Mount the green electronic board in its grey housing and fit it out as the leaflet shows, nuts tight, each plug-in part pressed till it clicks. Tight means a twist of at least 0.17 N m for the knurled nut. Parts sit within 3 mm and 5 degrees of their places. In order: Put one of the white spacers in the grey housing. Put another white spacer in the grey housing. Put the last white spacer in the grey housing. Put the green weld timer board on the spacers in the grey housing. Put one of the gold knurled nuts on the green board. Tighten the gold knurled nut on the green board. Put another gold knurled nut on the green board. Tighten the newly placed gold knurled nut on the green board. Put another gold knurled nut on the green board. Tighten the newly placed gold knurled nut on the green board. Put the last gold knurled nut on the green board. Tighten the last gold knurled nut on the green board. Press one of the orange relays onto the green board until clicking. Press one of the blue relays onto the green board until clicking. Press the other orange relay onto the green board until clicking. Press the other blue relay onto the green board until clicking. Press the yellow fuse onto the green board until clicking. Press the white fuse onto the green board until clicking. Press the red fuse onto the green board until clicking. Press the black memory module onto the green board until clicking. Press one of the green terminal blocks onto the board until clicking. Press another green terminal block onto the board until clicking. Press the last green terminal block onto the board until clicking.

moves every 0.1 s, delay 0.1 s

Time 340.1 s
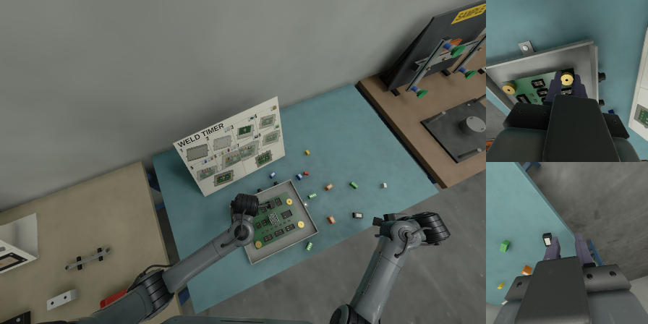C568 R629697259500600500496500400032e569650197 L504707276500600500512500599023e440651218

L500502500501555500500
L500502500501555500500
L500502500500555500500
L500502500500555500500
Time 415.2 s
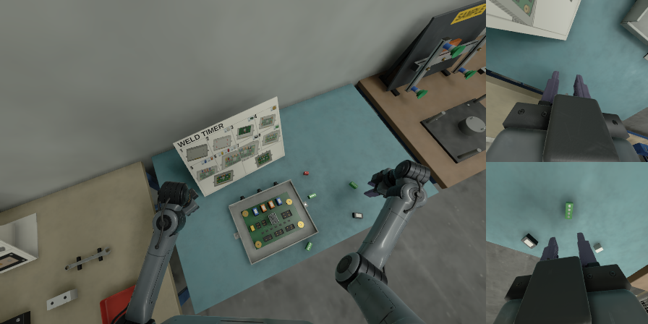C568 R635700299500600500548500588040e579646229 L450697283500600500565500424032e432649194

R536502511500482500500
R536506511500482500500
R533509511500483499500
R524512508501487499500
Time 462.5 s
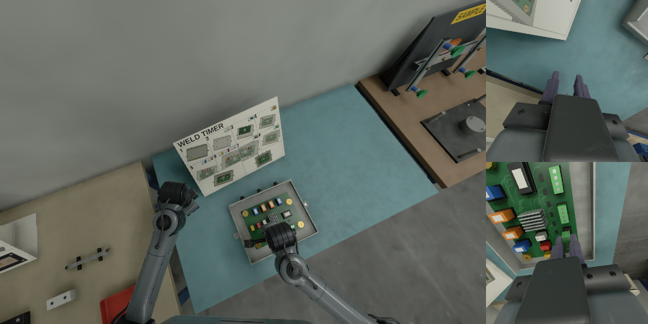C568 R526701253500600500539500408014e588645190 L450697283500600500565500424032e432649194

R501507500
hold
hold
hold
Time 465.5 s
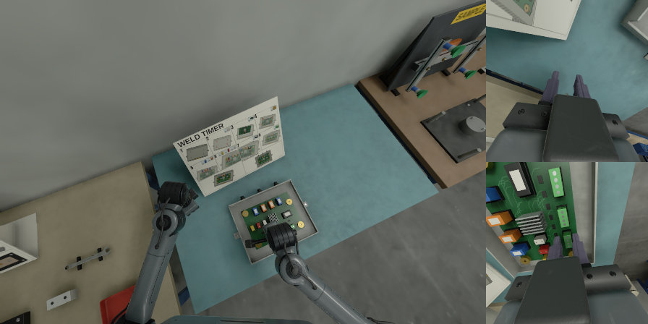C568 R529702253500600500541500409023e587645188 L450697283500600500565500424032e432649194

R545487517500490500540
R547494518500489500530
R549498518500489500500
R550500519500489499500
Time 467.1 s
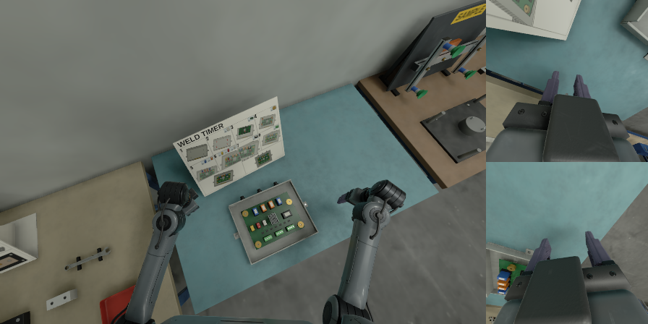C568 R607697282500600500585500448070e566651202 L450697283500600500565500424032e432649194

hold
hold
hold
hold
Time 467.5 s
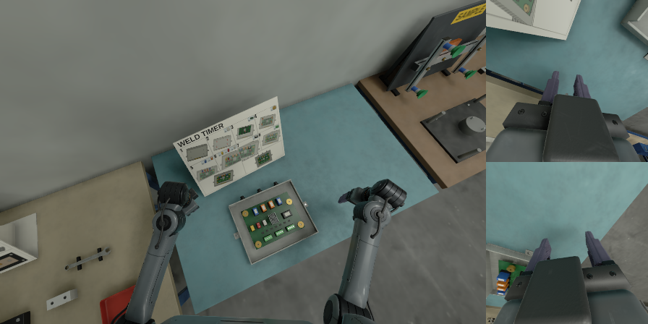C568 R608697282500600500585500448070e566651203 L450697283500600500565500424032e432649194

hold
hold
hold
hold
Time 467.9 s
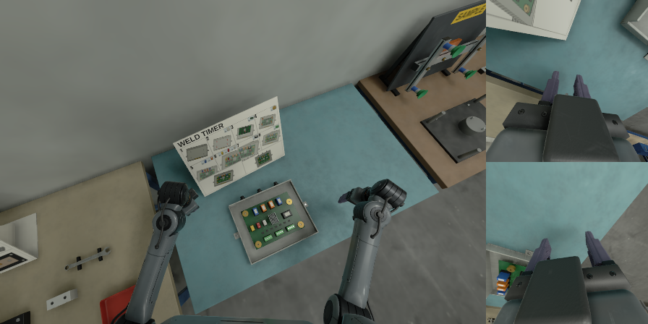C568 R608697282500600500585500448070e566651203 L450697283500600500565500424032e432649194

hold
hold
hold
hold
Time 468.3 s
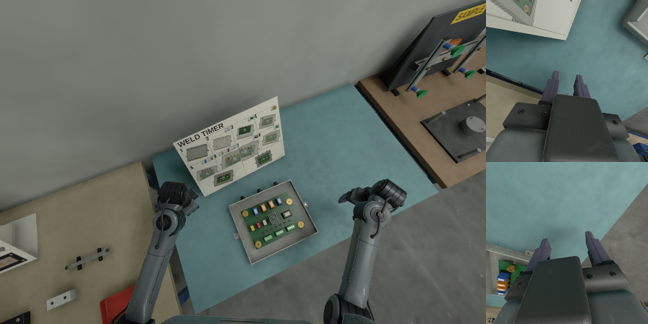C568 R608697282500600500585500448070e566651203 L450697283500600500565500424032e432649194

done
